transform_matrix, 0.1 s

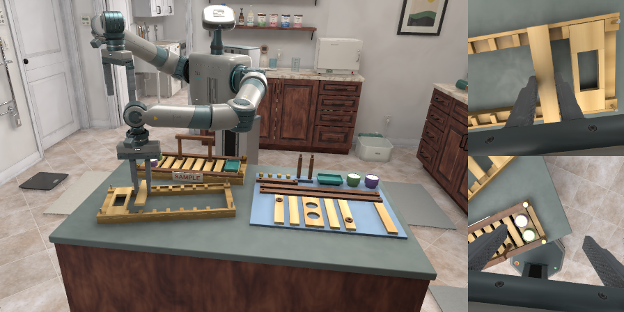R 603 1 317, 0 0 -100, 0 -100 0, 128. L 740 279 71, 2 3 -100, 71 -70 0, 29. Base. Camera 1325 1126 636, -72 -57 -40, -63 78 2
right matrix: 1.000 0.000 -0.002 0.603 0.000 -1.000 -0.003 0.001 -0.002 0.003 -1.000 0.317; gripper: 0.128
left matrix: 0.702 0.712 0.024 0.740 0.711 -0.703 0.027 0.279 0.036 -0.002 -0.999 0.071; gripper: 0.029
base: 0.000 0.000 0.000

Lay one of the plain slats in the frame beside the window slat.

right matrix: 1.000 -0.001 -0.001 0.603 -0.001 -1.000 -0.001 0.001 -0.001 0.001 -1.000 0.318
left matrix: 0.692 0.721 0.027 0.754 0.721 -0.693 0.033 0.261 0.042 -0.003 -0.999 0.055; gripper: 0.018
